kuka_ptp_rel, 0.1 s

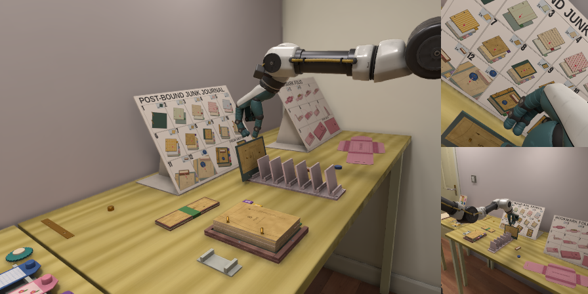R joints 44 19 49 8 -57 9, 638 -442 914, 0 0 -100, 94 -33 0, 15, tips 15 32 125, 24 62 125, 7 62 125, -10 40 66, -21 39 59. Torso joints 425. Base. Camera 437 377 1092, 33 -91 -25, -94 -32 -5

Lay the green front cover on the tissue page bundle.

PTP_REL {A1 -0.03, A2 -0.09, A3 -0.96, A4 -0.01, A5 0.99, A6 -0.08}
